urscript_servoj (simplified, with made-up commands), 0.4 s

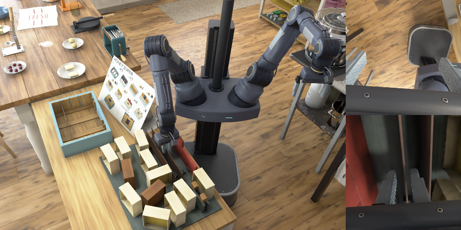R joints 6 33 -5 117 -34 31 -11, 395 -264 94, -1 0 -100, 51 -86 0, 21. L joints 0 -1 0 84 -20 97 -2, 363 330 455, 0 0 -100, 0 -100 0, 110. Torso joints 573. Base. Camera 1408 -217 1314, -72 -1 -70, -4 100 2
right: servoj([0.1017, 0.5724, -0.0941, 2.0410, -0.5950, 0.5496, -0.1937])
right: rq_move(207)
left: servoj([-0.0033, -0.0245, -0.0004, 1.4679, -0.3519, 1.6920, -0.0413])
left: rq_move(0)
set_torso([0.573])
set_base([0.000, 0.000, 0.0000])

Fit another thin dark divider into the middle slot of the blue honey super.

right: servoj([0.1009, 0.5889, -0.1054, 2.0449, -0.6066, 0.5226, -0.1841])
